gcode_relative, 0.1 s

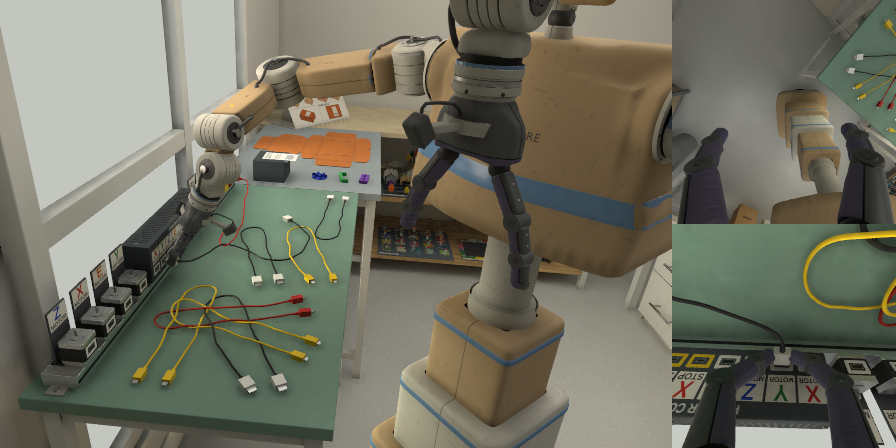R 467 -501 56, 34 -29 -89, 64 77 0, 14, tips 0 -18 146, 0 13 146. L 376 161 363, 0 0 -100, 0 -100 0, 126, tips 0 75 146, 0 -74 147. Base. Camera 749 447 583, -54 -73 -42, -81 58 5

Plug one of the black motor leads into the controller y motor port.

T1 G91 G1 X2.2 Y-1.7 Z-0.6 A0.0 B0.0 C0.0 S0.0
T1 M100 (thumb) 0.0 3.0 -3.0
T1 M100 (index) 0.0 -4.0 -5.0
